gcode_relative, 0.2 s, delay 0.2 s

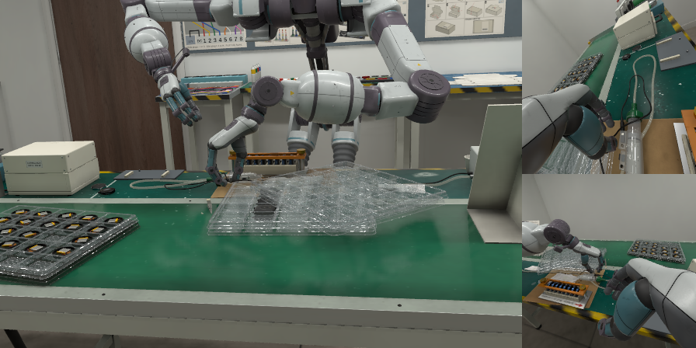R 459 -277 165, -10 57 -82, 98 17 0, 50, tips 21 23 153, 34 94 155, 9 93 155. L 683 -71 40, 0 0 -100, -67 74 0, 18, tips 21 -39 153, 30 -77 154, 6 -78 154. Base. Camera 1962 519 441, -90 -35 -27, -34 94 -6

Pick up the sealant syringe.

T1 G91 G1 X0.0 Y0.0 Z0.0 A0.0 B0.0 C0.0 S50.3
T2 G91 G1 X-0.1 Y0.1 Z-4.1 A0.0 B0.0 C0.0 S18.6
